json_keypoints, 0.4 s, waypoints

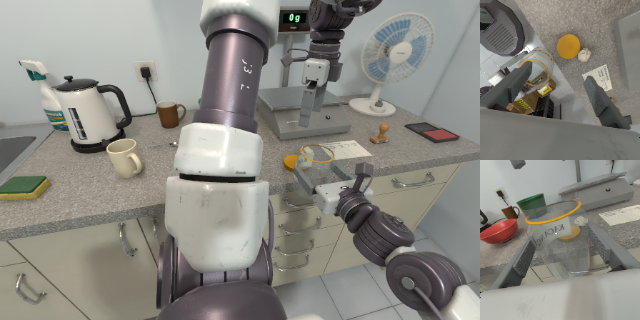R 368 485 78, 0 100 -7, 100 0 0, 93. L 376 569 194, 0 0 -100, 71 70 0, 98. Camera 74 89 432, 18 79 -58, 97 -23 0
{"right": {"points": [368.7, 365.1, 87.1, 311.9, 484.7, 78.4, 424.9, 484.9, 78.0]}, "left": {"points": [375.5, 568.9, 313.8, 417.8, 610.4, 193.9, 333.8, 527.5, 193.7]}}

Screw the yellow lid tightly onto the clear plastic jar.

{"right": {"points": [367.9, 364.9, 86.2, 314.7, 484.7, 78.2, 421.3, 484.5, 78.2]}, "left": {"points": [379.0, 590.8, 281.7, 435.6, 606.9, 161.6, 322.3, 574.0, 161.8]}}
